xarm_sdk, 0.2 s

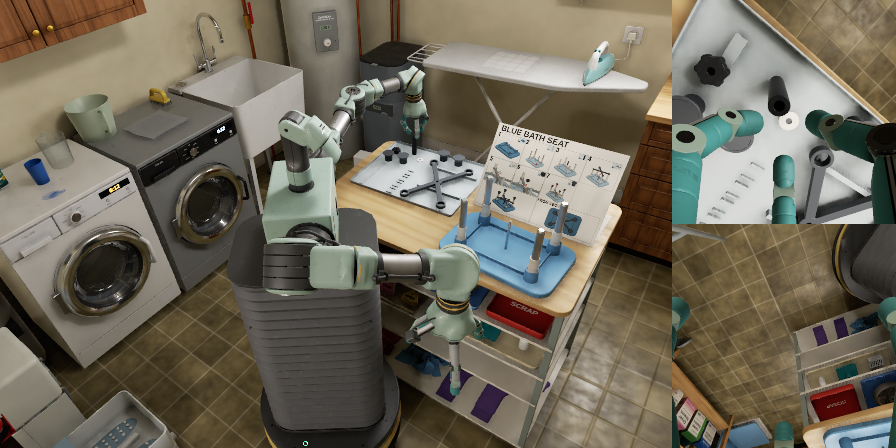R 334 -455 1112, 0 0 -100, 0 100 0, 142, tips 0 -82 147, 71 41 147, -71 41 147. L 413 734 960, 6 8 -100, 85 52 9, 37, tips 0 27 147, 23 -13 146, -23 -13 147. Base. Camera 188 -1056 1952, -6 78 -63, 100 1 -9
right.set_servo_cartesian([334.3, -454.6, 1112.4, 180.0, -0.1, 180.0])
right.set_gripper_position(850)
right.move_thumb(0.0, -81.8, 146.7)
right.move_index(70.7, 40.8, 146.7)
right.move_middle(-70.7, 40.8, 146.7)
left.set_servo_cartesian([413.2, 733.9, 959.8, 174.6, -1.7, 121.5])
left.set_gripper_position(223)
left.move_thumb(0.0, 27.0, 146.7)
left.move_index(22.7, -13.1, 146.3)
left.move_middle(-23.1, -13.5, 146.6)
base.move(0.0, 0.0, 0.0)

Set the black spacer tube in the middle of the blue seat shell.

right.set_servo_cartesian([334.1, -454.8, 1112.4, 179.9, -0.1, 180.0])
left.set_servo_cartesian([409.6, 754.8, 953.7, 176.3, -1.0, 124.5])
left.set_gripper_position(225)
left.move_thumb(0.0, 27.2, 146.8)
left.move_index(23.1, -13.2, 146.4)
left.move_middle(-23.2, -13.8, 146.2)
base.move(0.0, -0.1, 0.0)
